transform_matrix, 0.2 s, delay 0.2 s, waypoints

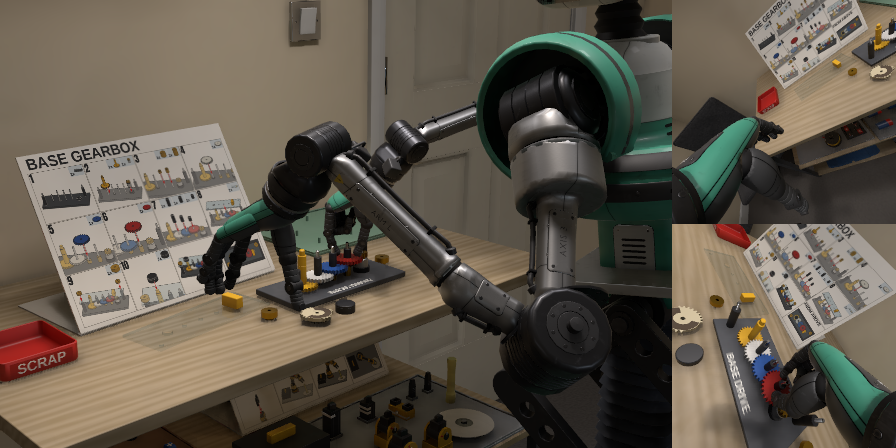R 530 -26 64, -1 0 -100, 87 49 -1, 11, tips 15 28 124, 15 66 126, 7 44 69, -10 41 61, -21 40 57. L 315 456 174, 0 0 -100, -100 0 0, 96, tips 15 12 123, 21 -106 124, 4 -106 125, -13 -107 122, -28 -104 102. Base. Camera -413 1284 580, 57 -77 -28, -80 -59 0
right matrix: -0.485 0.874 -0.009 0.530 0.874 0.485 0.005 -0.026 0.008 -0.006 -1.000 0.064; gripper: 0.011; thumb: 0.015 0.028 0.124; index: 0.015 0.066 0.126; middle: 0.007 0.044 0.069; ring: -0.010 0.041 0.061; little: -0.021 0.040 0.057
left matrix: 0.000 -1.000 0.000 0.315 -1.000 0.000 0.000 0.456 0.000 0.000 -1.000 0.174; gripper: 0.096; thumb: 0.015 0.012 0.123; index: 0.021 -0.106 0.124; middle: 0.004 -0.106 0.125; ring: -0.013 -0.107 0.122; little: -0.028 -0.104 0.102
base: 0.000 0.000 0.000

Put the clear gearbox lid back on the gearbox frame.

right matrix: -0.485 0.874 -0.009 0.530 0.874 0.485 0.005 -0.027 0.008 -0.005 -1.000 0.092; gripper: 0.012; thumb: 0.015 0.029 0.124; middle: 0.007 0.044 0.074; ring: -0.010 0.039 0.064; little: -0.021 0.039 0.059
